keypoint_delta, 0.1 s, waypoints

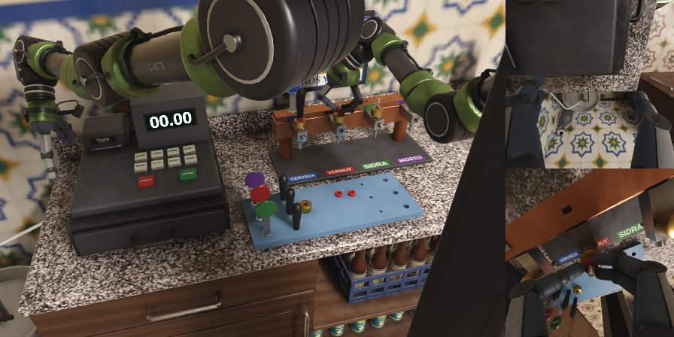R 228 586 1043, -3 100 -1, 99 3 -14, 12, tips 0 -16 129, 12 14 131, -12 14 131. L -478 538 785, 0 100 0, 9 0 -100, 126, tips 0 75 145, 12 -74 147, -12 -74 147. Base. Camera 1687, -2 60 80, 100 4 0

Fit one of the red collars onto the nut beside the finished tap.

R500508498505500502496500504t500501500i500499500m500499500 L500500500502499500499500499 B500500500
